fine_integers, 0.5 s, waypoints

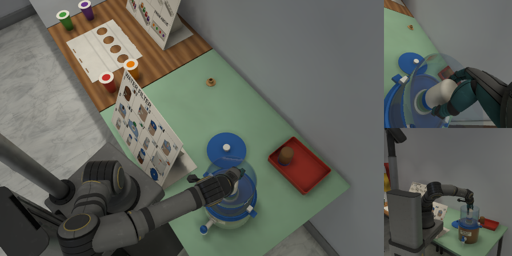R 312 -276 251, 0 0 -100, 100 -4 0, 60, tips 13 3 104, 18 75 105, 4 76 106. Base. Camera 26 -453 1199, 33 37 -87, 65 -75 -7
31196,-27603,25067,22654,21730,-57,5996,1293,293,10435,1759,7546,10526,374,7552,10557,0,0,0

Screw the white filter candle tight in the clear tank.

31170,-27667,24914,6498,30739,33,6080,1323,255,10430,1757,7597,10520,374,7607,10555,4,-6,0
